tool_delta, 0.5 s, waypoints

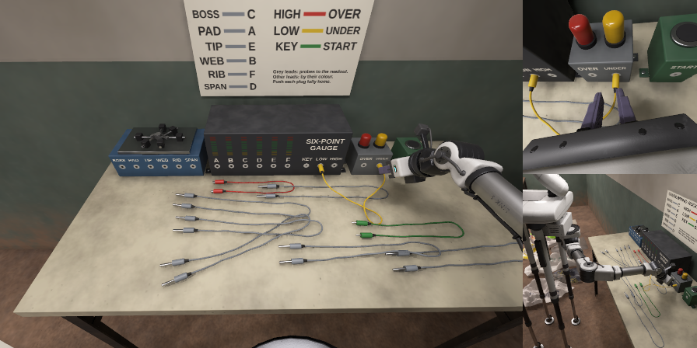R 374 496 541, -15 75 65, 97 -1 24, 22. Base. Head 20 44. Camera 1373, 0 69 72, 100 0 0

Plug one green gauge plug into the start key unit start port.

R462465457544500451500 B500500500
